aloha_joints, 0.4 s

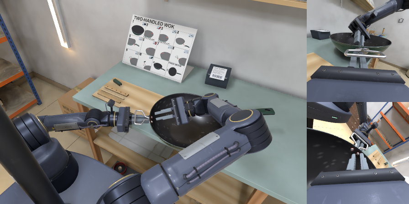R joints 26 64 35 78 11 76 17, 464 -45 89, -44 82 -35, 49 55 67, 13. L joints 72 107 66 124 55 -9 -4, 438 0 65, 51 -86 -3, -86 -51 0, 7. Torso joints 528. Base. Camera -97 -351 746, 64 38 -67, 51 -86 0
[1.257, 1.876, 1.144, 2.167, 0.960, -0.165, -0.067, 0.06, 0.450, 1.115, 0.615, 1.362, 0.184, 1.329, 0.299, 0.12, 0.528, 0.000, 0.000, 0.000]

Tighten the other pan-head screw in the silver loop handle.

[1.254, 1.885, 1.146, 2.164, 0.956, -0.167, -0.067, 0.04, 0.450, 1.115, 0.615, 1.362, 0.184, 1.330, 0.299, 0.12, 0.528, 0.000, 0.000, 0.000]
